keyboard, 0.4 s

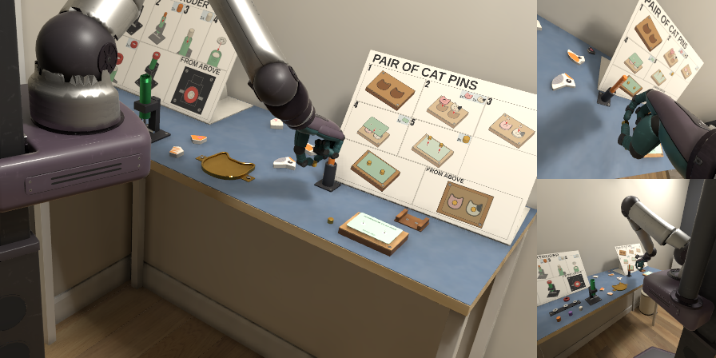R 160 584 1179, 10 99 5, 81 -11 57, 1, tips 18 34 107, 21 55 108, 6 45 62, -10 43 56, -22 42 51. Base. Camera 675, 5 47 88, 99 -11 0

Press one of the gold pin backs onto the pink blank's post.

> d66 f24 s57 k1 j3 x1 thumb 0 6 -3 index 1 -5 -4
